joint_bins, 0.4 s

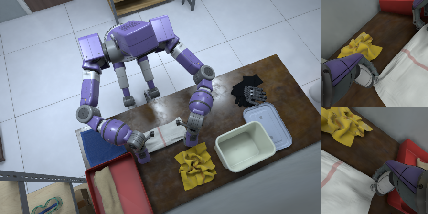R joints 114 26 -72 77 64 -88 47, 624 -97 23, -35 0 -94, 94 1 -35, 0, tips 16 42 122, 23 57 125, 6 57 124, -10 43 56. L joints 108 33 -62 78 66 -86 28, 624 149 23, -34 0 -94, -92 21 33, 0, tips 16 -43 122, 23 -57 125, 6 -55 124, -10 -43 56. Torso joints 265. Base. Camera 817 -68 1200, -33 11 -94, 33 95 0

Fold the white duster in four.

130 120 128 109 127 131 119 0 128 128 128 128 128 128 128 128 128 128 128 128 132 120 128 109 127 130 118 0 128 128 128 128 128 128 128 128 128 128 128 128 128 128 128 128
